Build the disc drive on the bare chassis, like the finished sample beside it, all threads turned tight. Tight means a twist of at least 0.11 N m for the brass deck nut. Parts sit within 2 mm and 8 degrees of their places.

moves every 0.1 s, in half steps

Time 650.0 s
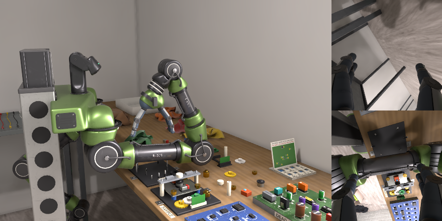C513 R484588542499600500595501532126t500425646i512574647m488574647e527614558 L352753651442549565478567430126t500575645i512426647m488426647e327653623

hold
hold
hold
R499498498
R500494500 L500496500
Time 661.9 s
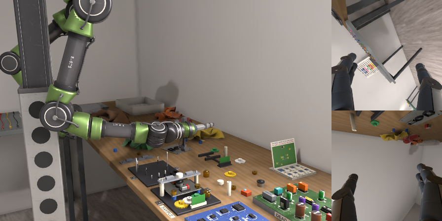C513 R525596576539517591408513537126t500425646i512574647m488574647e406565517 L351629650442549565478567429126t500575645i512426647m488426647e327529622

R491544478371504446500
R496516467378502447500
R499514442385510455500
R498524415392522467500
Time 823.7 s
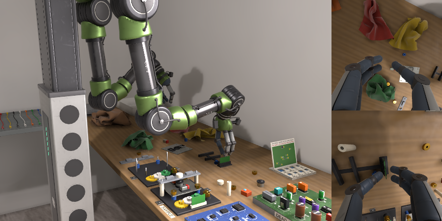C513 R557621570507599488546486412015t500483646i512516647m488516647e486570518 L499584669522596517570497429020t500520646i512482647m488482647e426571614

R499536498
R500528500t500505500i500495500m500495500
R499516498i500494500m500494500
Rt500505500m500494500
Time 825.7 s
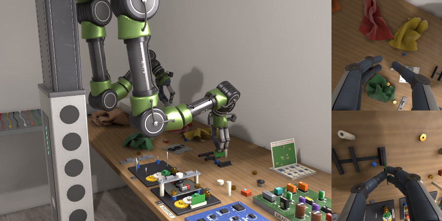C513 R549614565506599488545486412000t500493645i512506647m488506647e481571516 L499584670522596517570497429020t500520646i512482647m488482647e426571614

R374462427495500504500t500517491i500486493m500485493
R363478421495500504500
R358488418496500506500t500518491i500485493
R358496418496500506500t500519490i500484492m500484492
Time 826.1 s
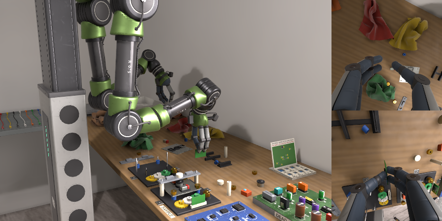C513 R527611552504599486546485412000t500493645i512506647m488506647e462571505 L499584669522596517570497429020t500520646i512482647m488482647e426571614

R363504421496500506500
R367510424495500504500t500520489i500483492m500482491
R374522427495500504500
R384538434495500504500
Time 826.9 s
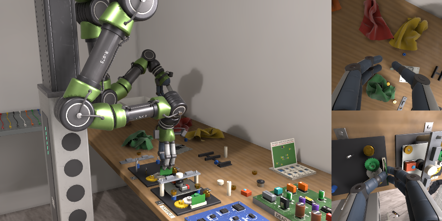C513 R496620534500598482546484413000t500493645i512506647m488506647e429556486 L499584669522596517570497429020t500520646i512482647m488482647e426571614

hold
hold
hold
hold
R497504497504500500500
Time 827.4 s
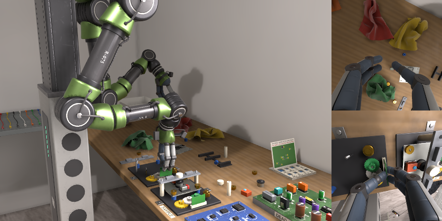C513 R496621534500598482546484413000t500493645i512506647m488506647e429556487 L499584669522596517570497429020t500520646i512482647m488482647e426571614

R497506497507500502500
R499506496507500502500
R499506496
R499506498t500521489i500482491
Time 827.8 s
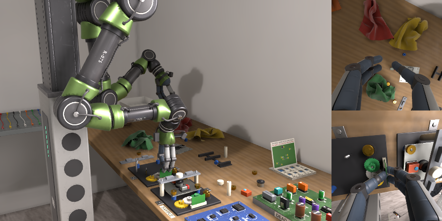C513 R496622533499599485547487412000t500493645i512506647m488506647e427556489 L499584669522596517570497429020t500520646i512482647m488482647e426571614

R499506498
R499506498
R500504500
R503502501
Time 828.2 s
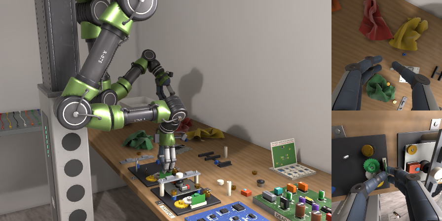C513 R496623533499599485547488412000t500493645i512506647m488506647e427556489 L499584669522596517570497429020t500520646i512482647m488482647e426571614

R503502503
R503502501502500499500
hold
R499504498504500494500
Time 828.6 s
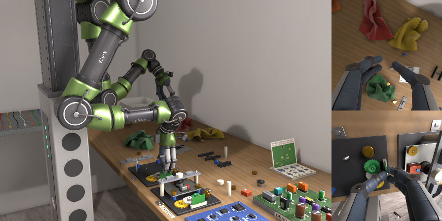C513 R496623534499599486547488412000t500493645i512506647m488506647e427556490 L499584669522596517570497429020t500520646i512482647m488482647e426571614

R497504497504500490500
R494506496506500487500
R494504496506500487500
hold
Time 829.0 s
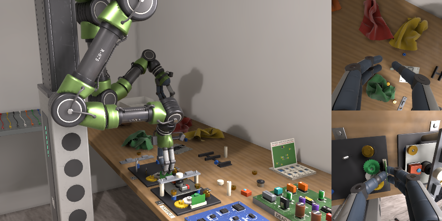C513 R495624533506599489546488412000t500493645i512506647m488506647e424554488 L499584669522596517570497429020t500520646i512482647m488482647e426571614

hold
hold
hold
R500504500
R500508500t500516492i500486493m500486493
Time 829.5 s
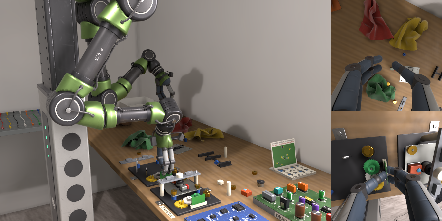C513 R495624533507599490546488412000t500493645i512506647m488506647e422553488 L499584669522596517570497429020t500520646i512482647m488482647e426571614

R500508500t500505498i500495498m500495498
Rt500499500i500501500m500501500
Rt500498500i500502500m500502500
Rt500497500i500503500m500503500
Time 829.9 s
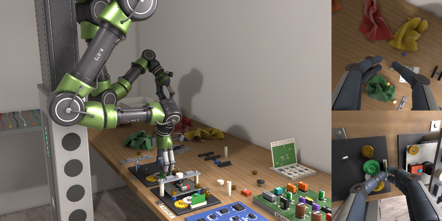C513 R495625533507599490546488412000t500491646i512508647m488508647e423553488 L499584669522596517570497429020t500520646i512482647m488482647e426571614

Rt500496500i500504500m500504500
Rt500492500i500507500m500507500
hold
Rt500497500i500503499m500503499
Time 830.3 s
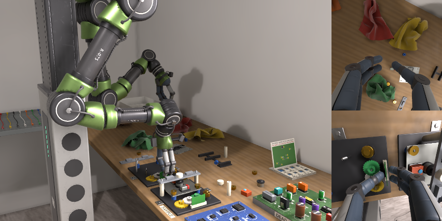C513 R495625533507599490546488412012t500484645i512514647m488514647e423553488 L499584669522596517570497429020t500520646i512482647m488482647e426571614

hold
hold
hold
R500474500502498499500t500497500i500504500m500504500
R503450501504492499500
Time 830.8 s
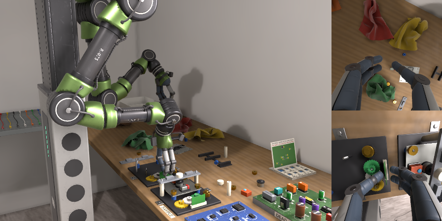C513 R496623533507599490546488412016t500483646i512516646m488516646e422553488 L499584669522596517570497429020t500520646i512482647m488482647e426571614

R514444509508468493500
R524454518511442485500
R534470525515422477500
R539480528517414472500
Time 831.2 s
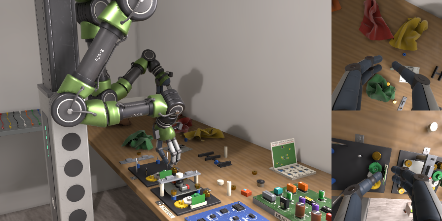C513 R500616537517598501571488430020t500481646i512518646m488518646e423554490 L499584669522596517570497429020t500520646i512482647m488482647e426571614

R539488528515414468500
R539492528512414465500
R539494528507414463500
R539496528502414461500
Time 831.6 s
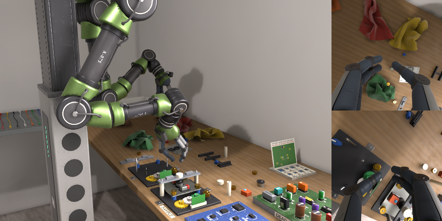C513 R507615542531593520592475470020t500481646i512518646m488518646e426556491 L499584669522596517570497429020t500520646i512482647m488482647e426571614

R540496530496416458500
R540498530493418455500
R540498531487418456500
R542498531480418456500
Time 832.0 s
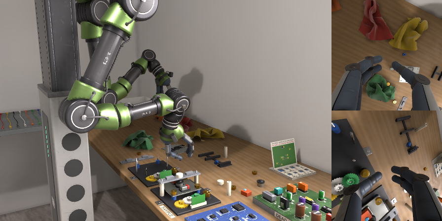C513 R514614547541585533586452516020t500481646i512518646m488518646e432558487 L499584669522596517570497429020t500520646i512482647m488482647e426571614

R543498532472418462500
R544498534466420464500
R544498536462422468500
R544498536458422469500
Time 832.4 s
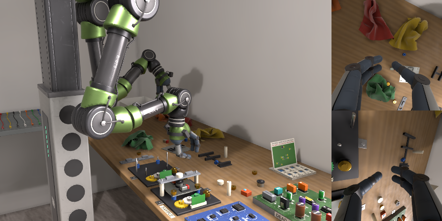C513 R522614553542583537558444560020t500481646i512518646m488518646e443562485 L499584669522596517570497429020t500520646i512482647m488482647e426571614

R544498534455424468500
R544498534455424468500
R544498534455424468500
R544498534454424471500
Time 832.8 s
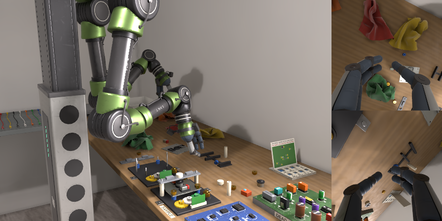C513 R529614559541585534515457589020t500481646i512518646m488518646e454567488 L499584669522596517570497429020t500520646i512482647m488482647e426571614

R544500534450424477500
R543500532447426485500
R543500532444426494500
R541500533443426503500
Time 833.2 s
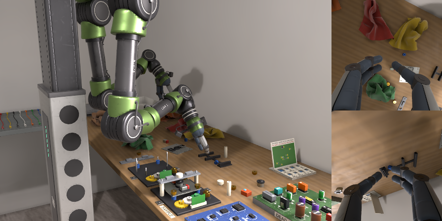C513 R536614565535591524471486595020t500481646i512518646m488518646e463569495 L499584669522596517570497429020t500520646i512482647m488482647e426571614

R540500531444426509500
R540500531446426515500
R540502530449424518500
R541504529454422520500
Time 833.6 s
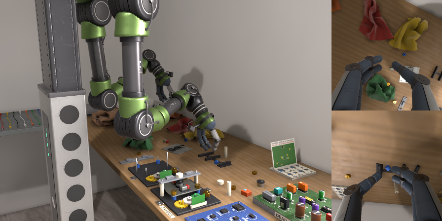C513 R543615570520598507434508575020t500481646i512518646m488518646e471571507 L499584670522596517570497429020t500520646i512482647m488482647e426571614

R541512529462420519500
R538520526470424516500
R526526518481446512500
R512528508491470506500
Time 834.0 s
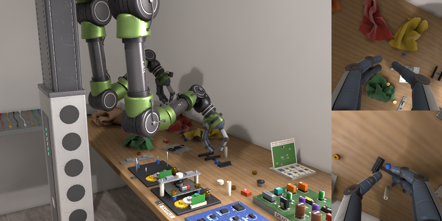C513 R548618574510599496410510543020t500481646i512518646m488518646e476572514 L499584670522596517570497429020t500520646i512482647m488482647e426571614

R503524503
hold
hold
hold
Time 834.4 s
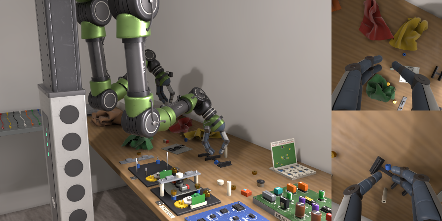C513 R549621574509599496409510540020t500481646i512518646m488518646e476571514 L499584669522596517570497429020t500520646i512482647m488482647e426571614

hold
R499518496
R499534496
R499544496
R497544499
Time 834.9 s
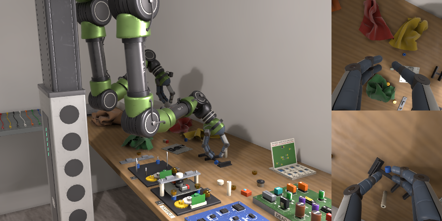C513 R549625574509599496409510540020t500481646i512518646m488518646e476572514 L499584670522596517570497429020t500520646i512482647m488482647e426571614

R497536499
R497526499
R499516498
R499510498t500504500i500496500m500496500
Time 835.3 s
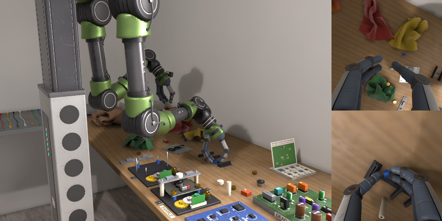C513 R548631574510599496409510540020t500481646i512518646m488518646e476572514 L499584670522596517570497429020t500520646i512482647m488482647e426571614

Rt500505500m500495500
Rt500505500i500495500
Rt500505500i500495500m500495500
Rt500505500i500495500m500495500
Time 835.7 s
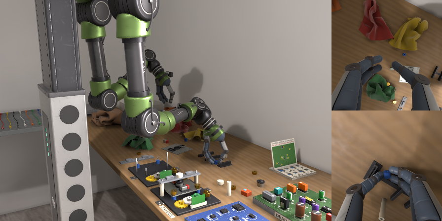C513 R549631574510599496409510540010t500486646i512513646m488514647e476572514 L499584669522596517570497429020t500520646i512482647m488482647e426571614

Rt500500499i500495500m500501500
Rt500502499i500499500m500498499
Rt500506498i500498499m500496498
Rt500508498m500494498
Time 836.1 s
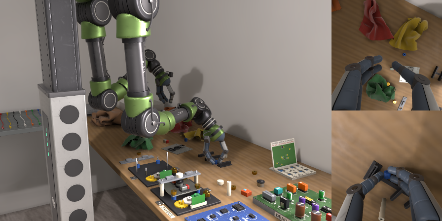C513 R549631574510599496409510540008t500487645i512511647m488514647e476572514 L499584669522596517570497429020t500520646i512482647m488482647e426571614

Rt500505499i500498499
hold
hold
R500492500t500504498
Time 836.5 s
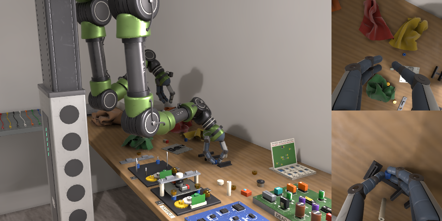C513 R549631574510599496409510540006t500488646i512509646m488514647e476572514 L499584670522596517570497429020t500520646i512482647m488482647e426571614

R499484498i500499499
R500472500496498501500t500505498i500498499m500493498
R497464499493496503500t500503499m500496499
R492454497483490507500t500502500
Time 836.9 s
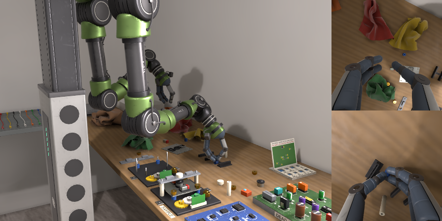C513 R549628574509599495409510539000t500492644i512508645m488508645e476571514 L499584669522596517570497429020t500520646i512482647m488482647e426571614

R484452491474484510500t500502500i500499500m500499500
R478464487463478515500t500501502i500498502m500498502
R473482485454474520500t500501502
R467496481447468523500t500501501i500497501m500497501
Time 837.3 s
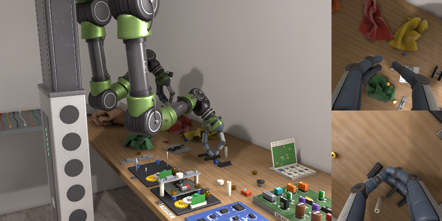C513 R545622572503597477404510527000t500493645i512507647m488507647e478571518 L499584669522596517570497429020t500520646i512482647m488482647e426571614

R464500480442466527500t500502499i500498499m500498499
R469502482452470521500t500506497i500495498m500495498
R480500488471482514500t500507497i500495498m500495498
R491500493t500504499i500497499m500497499
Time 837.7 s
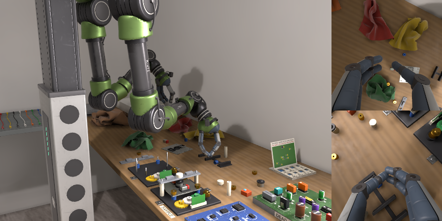C513 R540622569498587451400503509000t500496644i512504646m488504646e480571523 L499584670522596517570497429020t500520646i512482647m488482647e426571614

Rt500502500i500499500m500499500
hold
hold
Rt500502499
hold
Rm500498499
hold
Ri500498499
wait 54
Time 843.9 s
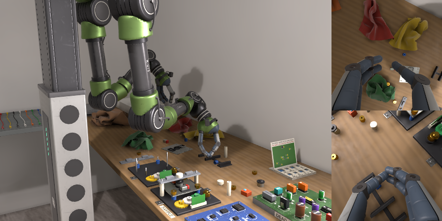C513 R540622568498587450400502508000t500496645i512505647m488505647e480571523 L499584670522596517570497429020t500520646i512482647m488482647e426571614

R509498505520492501500t500501499i500499499m500499499
R520496513539484502500t500495500i500504500m500504500
R526496518555480502500t500488500i500511500m500511500
R530494521559478502500t500485500i500514500m500514500
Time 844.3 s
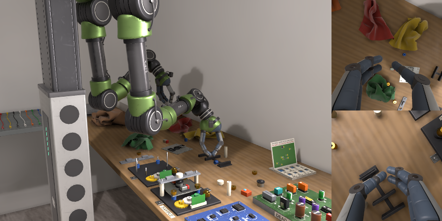C513 R543622571499595469400499500005t500488645i512511646m488511646e478571518 L499584670522596517570497429020t500520646i512482647m488482647e426571614

R530496521561478502500
R530496521558478501500t500494500
R521496515543484500500
R512498508
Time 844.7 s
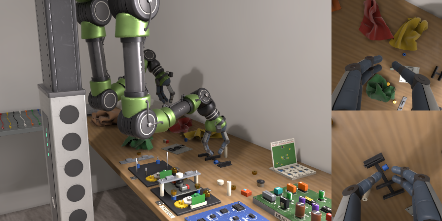C513 R548622575500600498401499489022t500480645i512519646m488519646e473572511 L499584669522596517570497429020t500520646i512482647m488482647e426571614

hold
hold
hold
hold
R497508499500492500500
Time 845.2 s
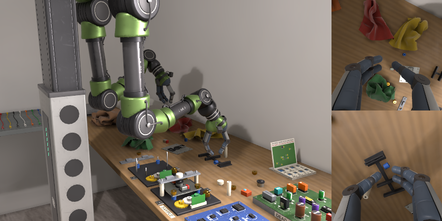C513 R548622575500600500401500488022t500480645i512519646m488519646e472572510 L499584670522596517570497429020t500520646i512482647m488482647e426571614

R498516501500486500500
R496526501500482500500
R498530501500486500500
R498532501502490499500
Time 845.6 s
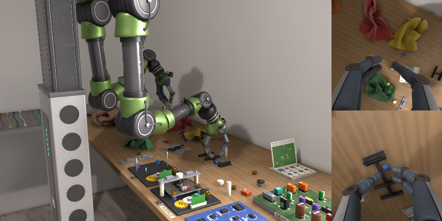C513 R548625576500600500402500480022t500480645i512519646m488519646e472572509 L499584669522596517570497429020t500520646i512482647m488482647e426571614

R497532499
R497526499
R499518498t500503500i500497500m500496500
R500510500t500504500i500496500
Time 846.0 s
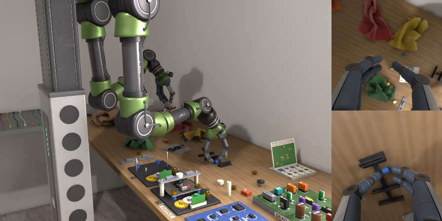C513 R548630576500600500403500478021t500480645i512519646m488519646e471571509 L499584669522596517570497429020t500520646i512482647m488482647e426571614

R500504500i500496500m500496500
Rt500504500i500496500m500496500
Rt500504500i500496500m500496500
Ri500496500m500496500
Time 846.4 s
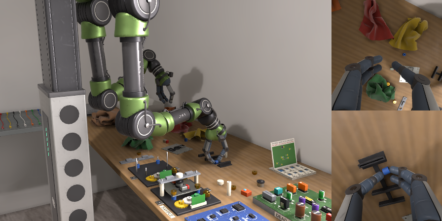C513 R548631576500600501403500478011t500485645i512514646m488514646e471571509 L499584669522596517570497429020t500520646i512482647m488482647e426571614

Rt500504500i500496500m500495500
Rt500499500i500501500
Ri500501500m500495500
Rm500495500
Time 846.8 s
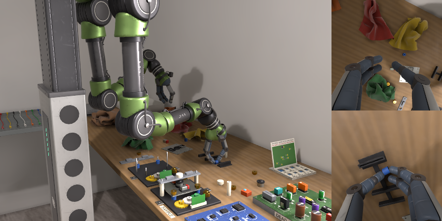C513 R548631576500600501403500478008t500486645i512514647m488509646e471571509 L499584669522596517570497429020t500520646i512482647m488482647e426571614

Rm500495500
Rt500503499i500497499m500499499
Rt500505499i500496499m500499499
Rt500504500i500495500m500499500
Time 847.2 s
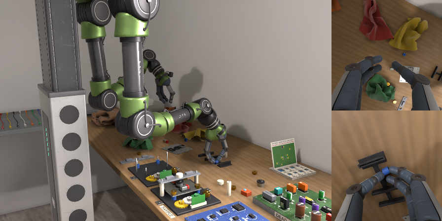C513 R548631576500600501403500478005t500487645i512513647m488505646e471571509 L499584669522596517570497429020t500520646i512482647m488482647e426571614

Rt500499500i500498499m500499500
Rt500501499i500496498m500497499
Ri500497498m500498499
Rt500504499i500497499m500497499
